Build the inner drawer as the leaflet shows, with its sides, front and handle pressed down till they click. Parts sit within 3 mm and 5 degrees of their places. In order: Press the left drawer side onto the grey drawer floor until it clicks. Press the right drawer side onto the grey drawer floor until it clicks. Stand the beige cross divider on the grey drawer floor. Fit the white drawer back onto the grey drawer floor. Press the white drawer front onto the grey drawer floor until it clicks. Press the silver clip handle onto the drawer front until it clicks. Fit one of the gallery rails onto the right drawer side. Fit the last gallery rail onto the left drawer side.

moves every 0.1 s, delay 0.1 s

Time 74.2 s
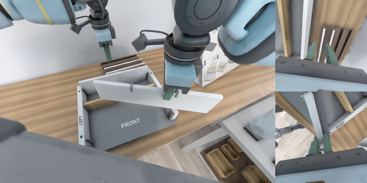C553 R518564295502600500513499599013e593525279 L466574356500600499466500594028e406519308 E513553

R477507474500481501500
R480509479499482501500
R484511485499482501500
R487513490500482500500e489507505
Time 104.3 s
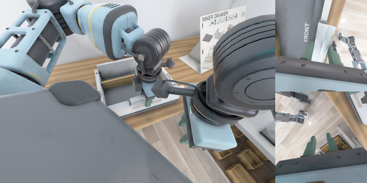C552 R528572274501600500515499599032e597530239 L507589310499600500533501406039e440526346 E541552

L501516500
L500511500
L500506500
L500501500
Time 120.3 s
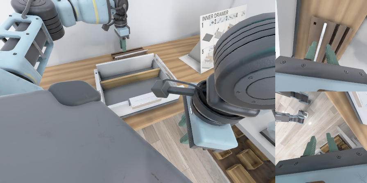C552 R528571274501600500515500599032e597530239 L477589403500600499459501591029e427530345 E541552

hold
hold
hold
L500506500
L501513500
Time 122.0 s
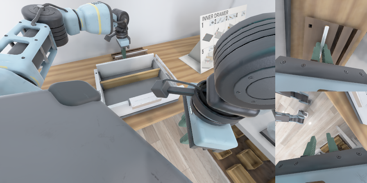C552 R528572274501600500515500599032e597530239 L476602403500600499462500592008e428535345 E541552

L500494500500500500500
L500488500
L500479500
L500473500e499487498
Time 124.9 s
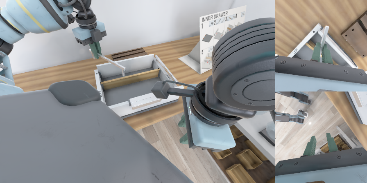C552 R529573274501600500515500599032e597530239 L453574359500600500564500577008e388538326 E541552

L492508476500518500500
L494510479500518500500
L496512482499518500500
L497514486499518500500e494510493
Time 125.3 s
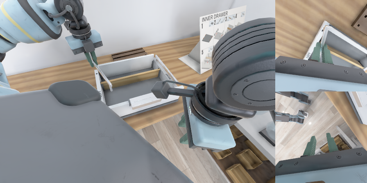C552 R529573274501600500515500599032e597530239 L450577349500600500582500557008e382542321 E541552

L498516490500518500500
L499514494500515500500
L500510498500510500500
L500506499499505500500
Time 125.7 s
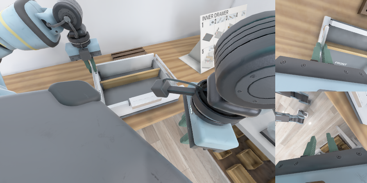C552 R528571274501600500515500599032e597529239 L449582344500600500594500535008e379544318 E541552

hold
L500500500
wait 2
L501502501
L502505501501499500500
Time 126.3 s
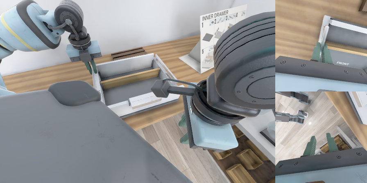C552 R528571274501600500515500599032e597530239 L449583344500600499594501533008e379544317 E541552

L501508500
L500509499
L500510500
L500511500
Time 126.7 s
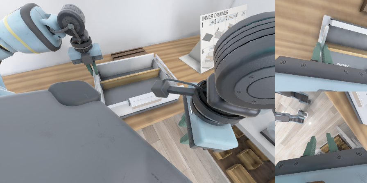C552 R528571274501600500515500599032e597530239 L449586344500600500594500534008e379544317 E541552

L500511500
L500510500
L500506500
hold
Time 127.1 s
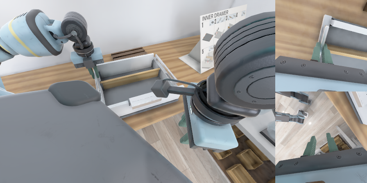C552 R528571274501600500515500599032e597530239 L449590344500600500594500534008e378544317 E541552

hold
L500504500500500500518
hold
hold
hold
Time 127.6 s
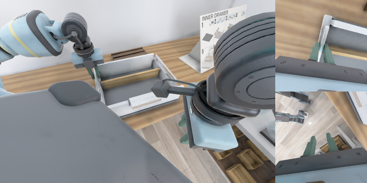C552 R528571274501600500515500599032e597530239 L449591344500600500594500534022e378545317 E541552

L500496500
L500490500
L500480500500500500504
L499469499
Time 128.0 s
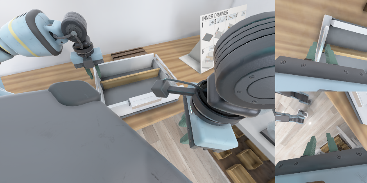C552 R528571274501600500515500599032e597530239 L449590344500600500594500534026e378544317 E541552

L496462495500500500517
L491458490
L488458486500500501520
L488460486
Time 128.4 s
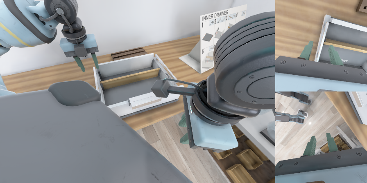C552 R528571274501600500515500599032e596530239 L447574342500600501594500533047e379543317 E541552

Re500500501 L491468488499500500509e499492499
L494479493
L496488496
L498495498
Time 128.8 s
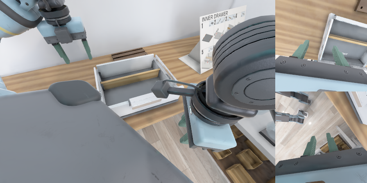C552 R528572274501600500515500599032e597531239 L444562338500600500594500534070e379542317 E541552

hold
hold
hold
hold
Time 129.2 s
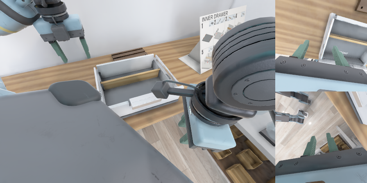C552 R528572274501600500515500599032e597531239 L443560337500600500594500534070e379541317 E541552

hold
hold
hold
hold
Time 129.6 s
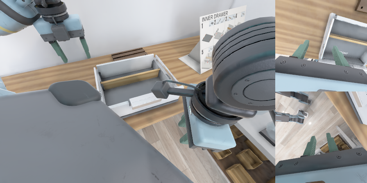C552 R528572274501600500515500599032e597531239 L443560337500600500594500534070e379541317 E541552

hold
hold
hold
hold
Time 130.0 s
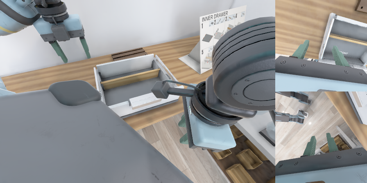C552 R528572274501600500515500599032e597531239 L443560337500600500594500534070e379541317 E541552

done
